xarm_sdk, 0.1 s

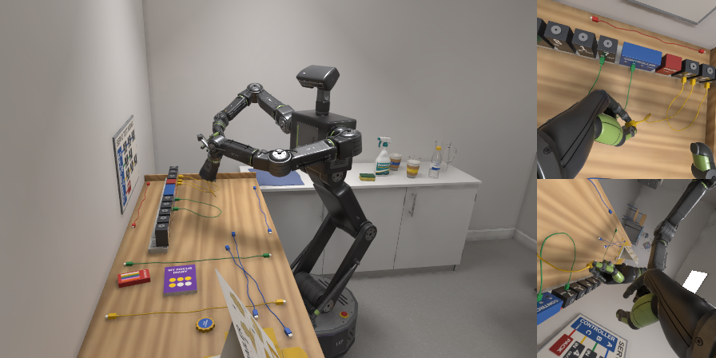R 482 -271 281, 91 23 -35, -28 96 -9, 13, tips 15 27 125, 15 67 126, 7 44 74, -10 40 66, -21 39 60. L 485 -207 164, -53 -58 -62, -74 -3 67, 1, tips 18 -35 125, 16 -56 126, 6 -45 63, -10 -43 56, -22 -42 51. Base. Camera 1130 1360 781, -49 -80 -35, -86 51 3
right.set_servo_cartesian([481.7, -270.9, 281.4, -165.2, 68.6, -149.8])
right.set_gripper_position(114)
right.move_thumb(14.7, 27.1, 124.8)
right.move_index(15.4, 66.5, 125.6)
right.move_middle(6.6, 43.5, 73.8)
right.move_ring(-9.8, 40.4, 66.1)
right.move_little(-21.0, 38.7, 60.1)
left.set_servo_cartesian([484.9, -207.3, 163.7, 132.9, -24.5, -63.3])
left.set_gripper_position(8)
left.move_thumb(17.8, -34.6, 124.8)
left.move_index(15.9, -56.3, 125.8)
left.move_middle(6.5, -44.7, 62.6)
left.move_ring(-10.1, -43.2, 55.9)
left.move_little(-22.0, -42.2, 50.8)
base.move(0.0, 0.0, 0.0)

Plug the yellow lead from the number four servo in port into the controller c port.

right.set_servo_cartesian([471.6, -272.2, 274.2, -151.1, 67.1, -128.7])
right.set_gripper_position(115)
right.move_thumb(14.8, 27.1, 124.8)
right.move_index(15.4, 66.7, 125.6)
right.move_middle(6.6, 43.6, 73.4)
right.move_ring(-9.9, 40.5, 66.2)
right.move_little(-21.1, 39.1, 59.7)
left.set_servo_cartesian([484.9, -207.4, 163.7, 132.9, -24.5, -63.3])
left.set_gripper_position(0)
left.move_thumb(17.5, -46.8, 120.8)
left.move_index(17.7, -43.2, 121.0)
left.move_middle(6.4, -44.7, 63.3)
left.move_ring(-10.6, -42.6, 55.9)
left.move_little(-21.6, -42.1, 50.8)
base.move(-0.1, -0.1, 0.0)
